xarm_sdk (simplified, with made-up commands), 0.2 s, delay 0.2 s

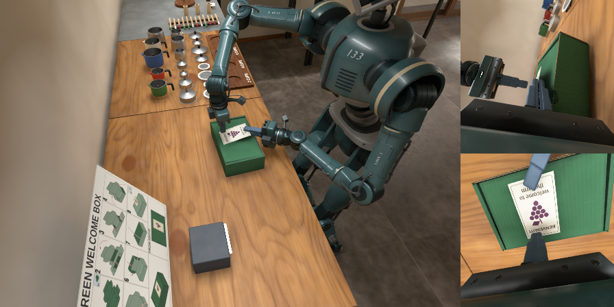R 472 -144 890, -7 -1 -100, 3 100 -1, 0. L 375 -127 872, 74 -67 -10, -13 0 -99, 0. Base. Camera 692 709 1685, -19 -66 -73, -95 30 -2
right.set_servo_cartesian([472.2, -144.0, 890.4, -179.3, -3.7, 178.1])
right.set_gripper_position(0)
left.set_servo_cartesian([375.4, -127.2, 871.7, -95.6, -5.1, -131.7])
left.set_gripper_position(3)
base.move(0.0, 0.0, 0.0)

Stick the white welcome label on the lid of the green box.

right.set_servo_cartesian([470.3, -135.5, 863.3, -179.5, -3.5, 178.1])
right.set_gripper_position(8)
left.set_servo_cartesian([375.3, -127.6, 871.9, -95.6, -5.1, -131.7])
left.set_gripper_position(0)
